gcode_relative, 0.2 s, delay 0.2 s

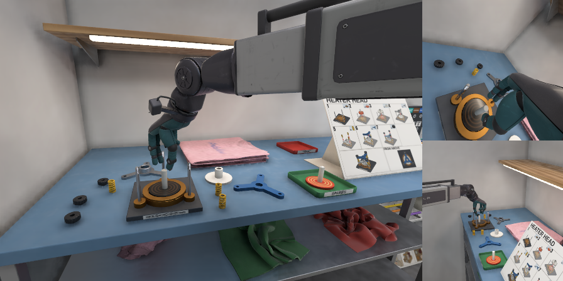R 541 450 108, 0 0 -100, 82 57 0, 34, tips 15 23 122, 24 71 123, 6 72 123, -8 31 78, -18 32 70. Base. Camera 68 422 291, 95 -18 -26, -18 -98 2

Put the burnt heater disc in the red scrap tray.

G91 G1 X-0.5 Y-0.3 Z-9.0 A0.0 B0.0 C0.0 S22.0
M100 (thumb) 0.0 4.4 0.0
M100 (index) 0.0 -5.0 0.0
M100 (middle) 0.0 -3.8 0.0
